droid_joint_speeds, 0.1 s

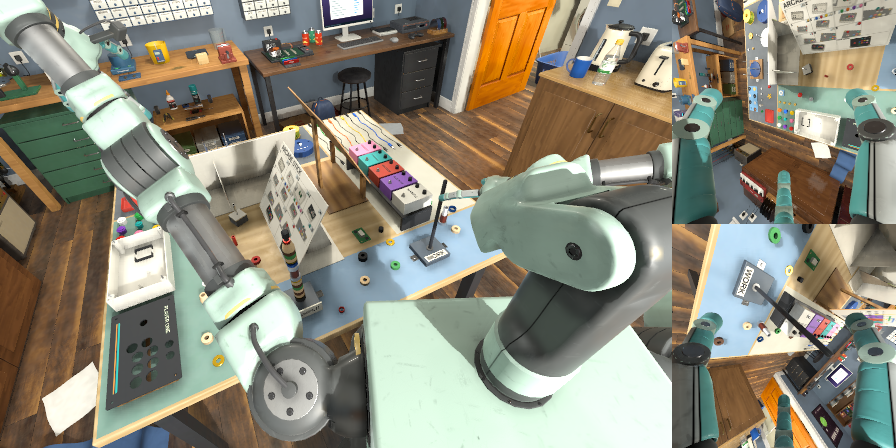R joints 119 49 -126 125 70 -51 81, 544 -179 291, 59 28 -76, 69 32 65, 142, tips 0 -82 147, 71 41 147, -71 41 147. L joints 116 36 8 38 64 -158 82, 541 604 634, 59 6 -80, -47 -79 -41, 142, tips 0 82 147, 71 -41 147, -71 -41 147. Torso joints 419. Base. Camera -91 152 857, 71 4 -70, 0 -100 -5

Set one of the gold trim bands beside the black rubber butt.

[-0.01, 0.00, 0.00, 0.00, -0.01, 0.00, 0.00, 0.00, 0.000, 0.000, 0.000, 0.000, 0.000, 0.000, 0.000, 0.000, 0.000, 0.06, 0.05, -0.36, -0.24, 0.05, 0.30, -0.14, 0.00, 0.000, 0.000, 0.000, 0.000, 0.000, 0.000, 0.000, 0.000, 0.000, 0.002, 0.000, 0.000, 0.00]
